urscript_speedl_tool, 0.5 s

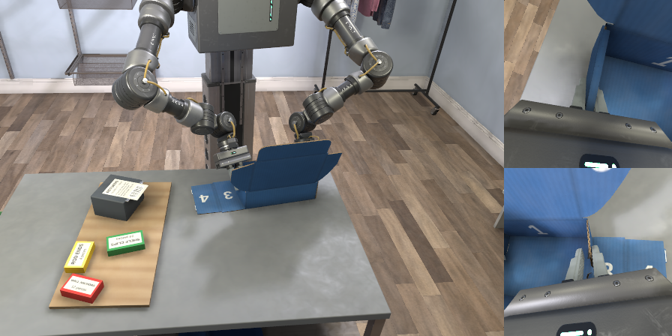R -8 819 1068, 33 75 -58, -87 0 -49, 16. L 224 854 1145, 13 88 -47, -97 0 -26, 9. Base. Camera 876, 2 57 82, 100 -4 0

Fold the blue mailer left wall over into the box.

speedl(in_tool([0.010, 0.020, -0.090, 0.01, -0.10, 0.03]), a=5) # right
rq_move(217) # right
speedl(in_tool([0.000, 0.000, 0.000, 0.00, 0.00, 0.00]), a=5) # left
rq_move(236) # left
set_base([0.000, 0.000, 0.000])
